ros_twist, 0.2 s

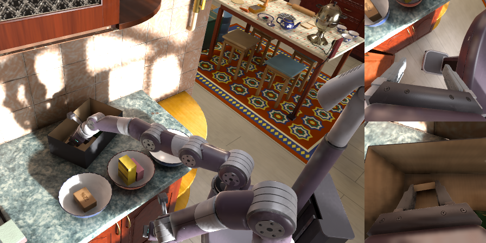R 728 -457 911, 60 -12 -79, -19 -98 0, 49. L 287 28 1097, -1 -43 -90, -100 -4 3, 94. Camera 352 520 2003, -8 -74 -66, -99 -3 15

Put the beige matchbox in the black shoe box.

right_twist: {linear: {x: 0.001, y: 0.001, z: -0.006}, angular: {x: 0.01, y: 0.00, z: 0.00}}
right_gripper: {position: 0.066}
left_twist: {linear: {x: -0.002, y: 0.001, z: 0.001}, angular: {x: 0.00, y: 0.00, z: 0.00}}
left_gripper: {position: 0.094}
